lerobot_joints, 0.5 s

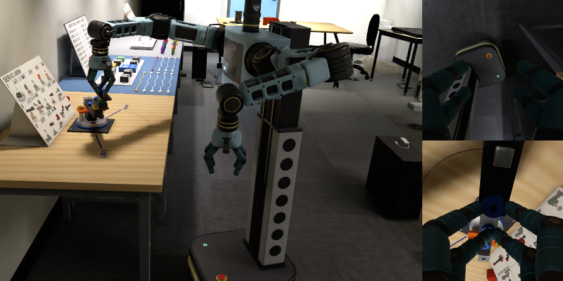R joints 100 22 -98 63 -84 92 -158, 590 -154 217, 3 -8 -100, 95 31 0, 19, tips 19 -16 130, 19 19 130, -19 5 130, -19 -5 130. L joints 52 114 -69 122 -74 72 -14, 283 440 135, -6 -16 -98, 94 -35 0, 54, tips 19 35 131, 19 -35 131, -19 -35 131, -19 35 131. Torso joints 701. Base. Camera 690 1514 674, -30 -88 -37, -95 30 6
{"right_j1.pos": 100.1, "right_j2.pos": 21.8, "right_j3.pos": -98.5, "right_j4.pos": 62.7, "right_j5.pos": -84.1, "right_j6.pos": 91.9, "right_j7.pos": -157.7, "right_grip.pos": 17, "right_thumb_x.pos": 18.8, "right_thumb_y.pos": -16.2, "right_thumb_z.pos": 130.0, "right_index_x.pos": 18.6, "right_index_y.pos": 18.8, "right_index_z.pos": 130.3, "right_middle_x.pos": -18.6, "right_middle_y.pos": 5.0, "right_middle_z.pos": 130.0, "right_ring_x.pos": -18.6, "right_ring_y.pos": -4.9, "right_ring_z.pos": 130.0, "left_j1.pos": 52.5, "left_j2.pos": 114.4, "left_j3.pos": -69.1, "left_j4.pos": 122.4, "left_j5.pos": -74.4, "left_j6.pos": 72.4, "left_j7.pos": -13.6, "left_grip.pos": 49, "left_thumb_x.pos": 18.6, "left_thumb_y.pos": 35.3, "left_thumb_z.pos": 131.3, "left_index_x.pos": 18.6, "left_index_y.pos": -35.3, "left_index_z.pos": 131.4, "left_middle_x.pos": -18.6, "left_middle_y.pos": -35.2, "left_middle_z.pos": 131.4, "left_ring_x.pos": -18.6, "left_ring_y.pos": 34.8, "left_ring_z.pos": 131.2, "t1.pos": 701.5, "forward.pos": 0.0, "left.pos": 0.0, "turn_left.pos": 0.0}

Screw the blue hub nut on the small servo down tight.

{"right_j1.pos": 100.2, "right_j2.pos": 22.1, "right_j3.pos": -98.7, "right_j4.pos": 63.4, "right_j5.pos": -83.9, "right_j6.pos": 92.2, "right_j7.pos": -147.8, "right_grip.pos": 3, "right_thumb_x.pos": 18.8, "right_thumb_y.pos": 9.1, "right_thumb_z.pos": 116.9, "right_index_x.pos": 18.6, "right_index_y.pos": -19.3, "right_index_z.pos": 106.5, "right_middle_x.pos": -18.6, "right_middle_y.pos": -29.8, "right_middle_z.pos": 101.8, "right_ring_x.pos": -18.6, "right_ring_y.pos": 29.9, "right_ring_z.pos": 101.8, "left_j1.pos": 52.5, "left_j2.pos": 114.4, "left_j3.pos": -69.1, "left_j4.pos": 122.4, "left_j5.pos": -74.4, "left_j6.pos": 72.4, "left_j7.pos": -13.7, "left_grip.pos": 49, "left_thumb_x.pos": 18.6, "left_thumb_y.pos": 34.6, "left_thumb_z.pos": 131.5, "left_index_x.pos": 18.6, "left_index_y.pos": -35.3, "left_index_z.pos": 131.5, "left_middle_x.pos": -18.6, "left_middle_y.pos": -35.3, "left_middle_z.pos": 131.5, "left_ring_x.pos": -18.6, "left_ring_y.pos": 35.1, "left_ring_z.pos": 131.2, "t1.pos": 701.5, "forward.pos": 0.2, "left.pos": -0.2, "turn_left.pos": 0.0}
